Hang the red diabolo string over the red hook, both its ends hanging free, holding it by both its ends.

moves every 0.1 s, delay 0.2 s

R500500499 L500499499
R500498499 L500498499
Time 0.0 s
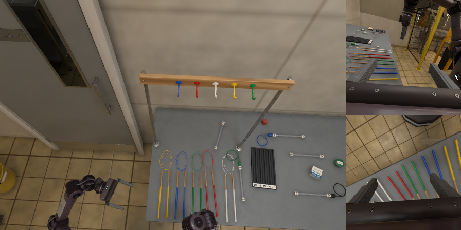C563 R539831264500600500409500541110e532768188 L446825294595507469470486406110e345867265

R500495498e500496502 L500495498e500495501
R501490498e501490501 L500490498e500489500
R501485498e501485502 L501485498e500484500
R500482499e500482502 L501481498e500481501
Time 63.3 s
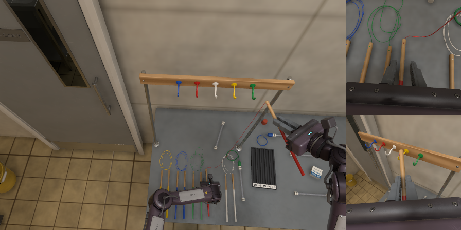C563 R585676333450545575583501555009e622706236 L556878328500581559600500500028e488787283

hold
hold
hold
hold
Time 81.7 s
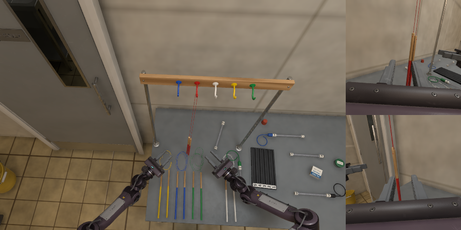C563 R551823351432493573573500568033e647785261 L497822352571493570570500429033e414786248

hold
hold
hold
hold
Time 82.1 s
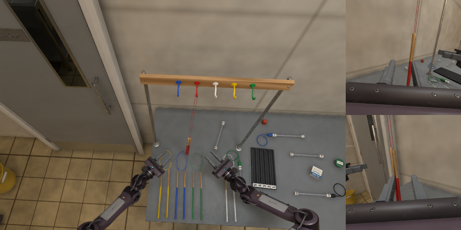C563 R551823351432493573573500568033e647785261 L497822352571493570570500429033e414786248

hold
hold
hold
hold
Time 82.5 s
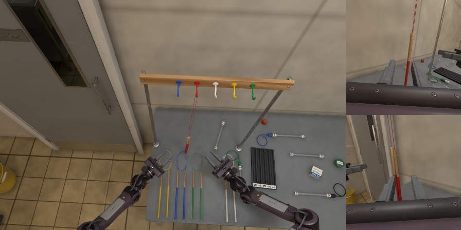C563 R551823351432493573573500568033e647785261 L497822352571493570570500429033e414786248

hold
hold
hold
hold
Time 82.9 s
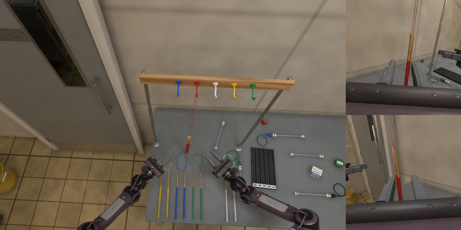C563 R551823351432493573573500568033e647785261 L497822352571493570570500429033e414786248

hold
hold
hold
hold
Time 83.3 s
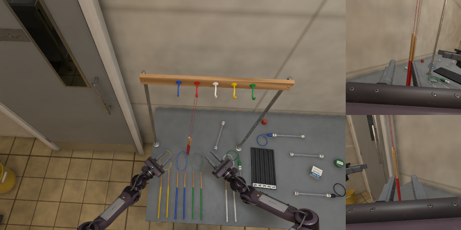C563 R551823351432493573573500568033e647785261 L497822352571493570570500429033e414786248

hold
hold
hold
hold
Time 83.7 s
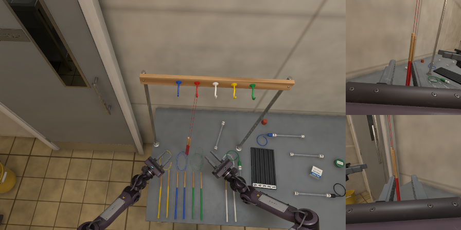C563 R551823351432493573573500568033e647785261 L497822352571493570570500429033e414786248

hold
hold
hold
hold
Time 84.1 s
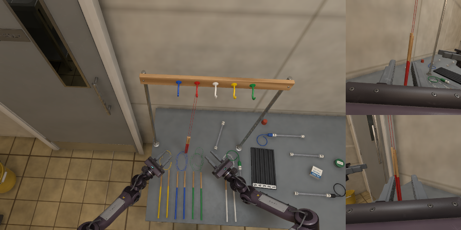C563 R551823351432493573573500568033e647785261 L497822352571493570570500429033e414786248

hold
hold
hold
hold
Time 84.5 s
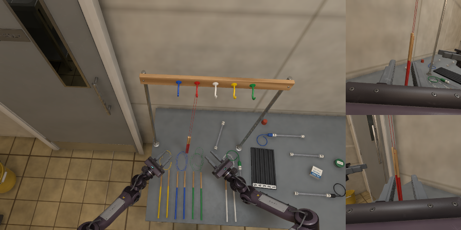C563 R551823351432493573573500568033e647785261 L497822352571493570570500429033e414786248

hold
hold
hold
hold
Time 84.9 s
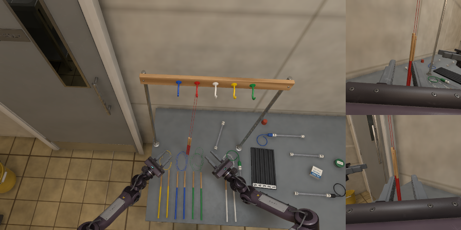C563 R551823351432493573573500568033e647785261 L497822352571493570570500429033e414786248

hold
hold
hold
hold
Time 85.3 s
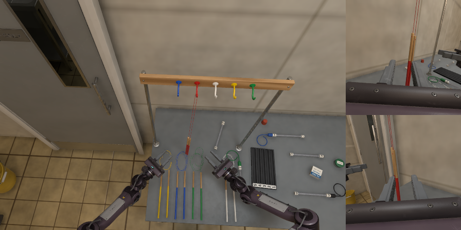C563 R551823351432493573573500568033e647785261 L497822352571493570570500429033e414786248

hold
hold
hold
hold
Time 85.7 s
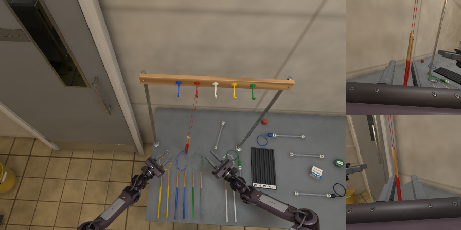C563 R551823351432493573573500568033e647785261 L497822352571493570570500429033e414786248

hold
hold
hold
hold
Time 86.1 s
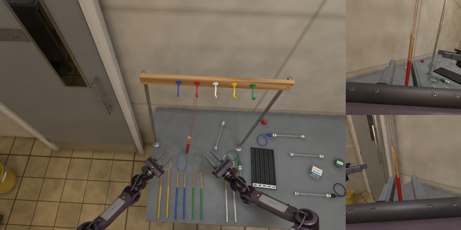C563 R551823351432493573573500568033e647785261 L497822352571493570570500429033e414786248

hold
hold
hold
hold
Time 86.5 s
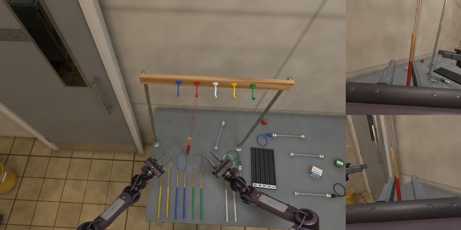C563 R551823351432493573573500568033e647785261 L497822352571493570570500429033e414786248

hold
hold
hold
hold
